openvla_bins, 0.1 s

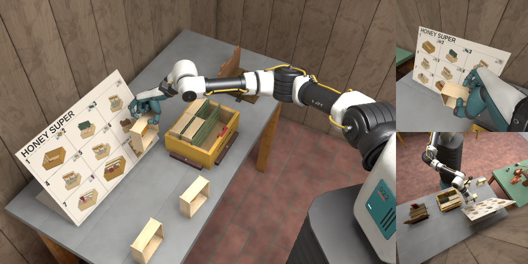R -183 -33 1272, -22 90 38, -90 -34 27, 20, tips 17 22 107, 17 69 108, 7 45 63, -10 43 56, -22 42 51. Base. Camera 1163, 0 -65 -76

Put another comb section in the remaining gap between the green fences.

129 125 129 127 127 126 13 128 128 128 128 128 128 128 128 128 128 128 128 128 128 128 128 128 128
